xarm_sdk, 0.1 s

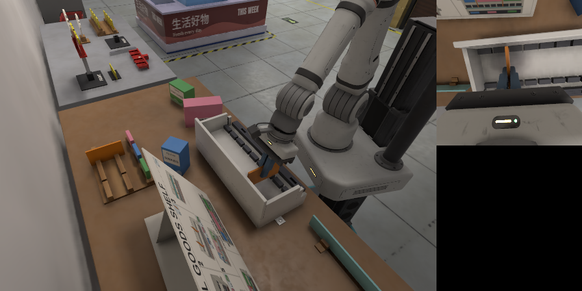R 400 187 114, 23 8 -97, 31 -95 0, 4. Base. Camera 631 627 665, -16 -71 -69, -98 20 2
arm.set_servo_cartesian([399.6, 186.7, 113.5, -180.0, -14.1, 18.3])
arm.set_gripper_position(31)
base.move(0.0, 0.0, 0.0)

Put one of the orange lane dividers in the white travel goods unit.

arm.set_servo_cartesian([402.6, 188.8, 102.3, -180.0, -14.0, 18.3])
arm.set_gripper_position(0)
base.move(0.2, 0.0, 0.0)
